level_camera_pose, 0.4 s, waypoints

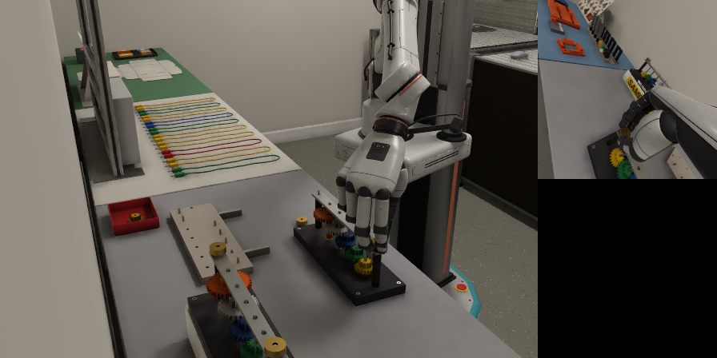R 189 528 910, -2 100 -4, -52 -4 -85, 17, tips 20 47 176, 33 83 177, 9 87 178, -14 57 88, -30 57 79. Base. Camera 1452, -1 40 92, 100 3 0
R547632477498600496448496415017t500500500i500500500m500500500r500500500l500500500 B500500500

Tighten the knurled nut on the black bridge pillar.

R547632478496600497425495434001t504521493i498491497m499485494r500501495l500501496
